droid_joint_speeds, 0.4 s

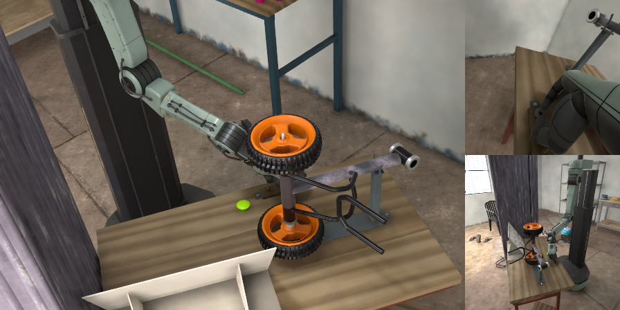R joints -21 3 79 29 -54 -32, 489 273 723, -15 14 -98, 71 71 0, 7, tips 22 37 128, 24 72 130, 8 53 79, -13 49 70. Torso joints 716. Base. Camera 1581 -361 1959, -69 30 -66, 49 86 -12

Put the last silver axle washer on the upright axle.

[-0.01, -0.03, 0.24, -0.08, -0.16, 0.15, 1.00, 0.000, 0.000, 0.000, 0.000, 0.000, 0.000, 0.000, 0.000, 0.000, 0.000, 0.000, 0.000, 0.000, 0.000, 0.000, 0.000]
